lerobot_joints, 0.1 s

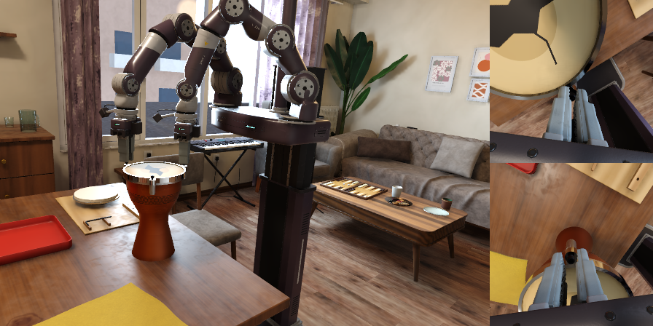R joints -11 40 24 76 1 39 -115, 514 -97 298, 1 1 -100, -81 -58 -1, 17. L joints -33 33 16 110 1 20 167, 360 -6 296, 0 -1 -100, -70 -71 1, 9. Torso joints 878. Base. Camera 945 935 575, -65 -72 -24, -75 65 8
{"right_j1.pos": -11.2, "right_j2.pos": 40.3, "right_j3.pos": 24.0, "right_j4.pos": 76.2, "right_j5.pos": 0.7, "right_j6.pos": 38.9, "right_j7.pos": -115.1, "right_grip.pos": 18, "left_j1.pos": -32.9, "left_j2.pos": 32.9, "left_j3.pos": 16.5, "left_j4.pos": 110.2, "left_j5.pos": 1.1, "left_j6.pos": 20.4, "left_j7.pos": 167.4, "left_grip.pos": 9, "t1.pos": 877.8, "forward.pos": 0.0, "left.pos": 0.0, "turn_left.pos": 0.0}

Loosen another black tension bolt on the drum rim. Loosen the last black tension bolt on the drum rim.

{"right_j1.pos": -11.4, "right_j2.pos": 40.2, "right_j3.pos": 24.1, "right_j4.pos": 76.4, "right_j5.pos": 0.4, "right_j6.pos": 38.7, "right_j7.pos": -87.2, "right_grip.pos": 18, "left_j1.pos": -32.9, "left_j2.pos": 32.9, "left_j3.pos": 16.5, "left_j4.pos": 110.2, "left_j5.pos": 1.1, "left_j6.pos": 20.4, "left_j7.pos": 167.3, "left_grip.pos": 0, "t1.pos": 877.8, "forward.pos": 0.1, "left.pos": 0.0, "turn_left.pos": 0.0}
